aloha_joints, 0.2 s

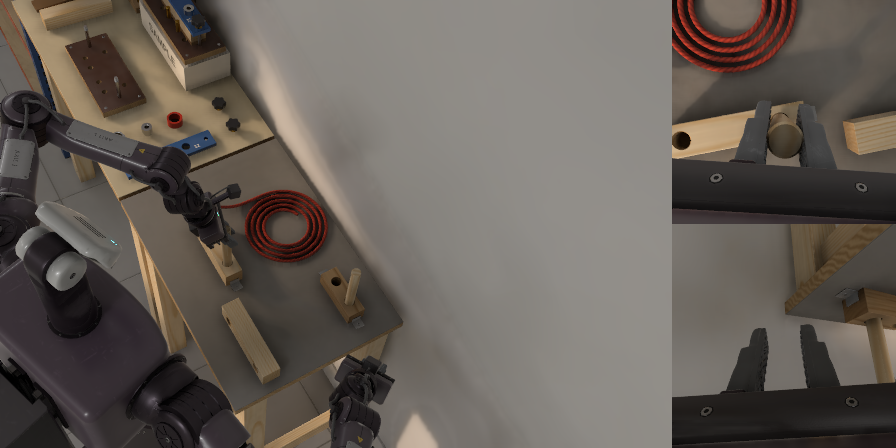R joints -23 76 -7 118 -19 -25 78, 487 -327 101, 69 14 -71, -19 98 0, 26. L joints 87 49 -99 116 -57 -20 -63, 487 102 155, 37 -25 -89, -56 -83 0, 20. Torso joints 822. Base. Camera -167 -565 1663, 47 29 -84, 64 -77 10
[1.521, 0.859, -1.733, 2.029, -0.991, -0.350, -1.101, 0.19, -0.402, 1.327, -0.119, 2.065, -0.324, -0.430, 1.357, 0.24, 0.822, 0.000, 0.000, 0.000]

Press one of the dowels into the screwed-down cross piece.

[1.518, 0.866, -1.734, 2.039, -0.990, -0.357, -1.101, 0.42, -0.412, 1.335, -0.111, 2.071, -0.322, -0.430, 1.364, 0.24, 0.821, 0.000, 0.000, 0.000]
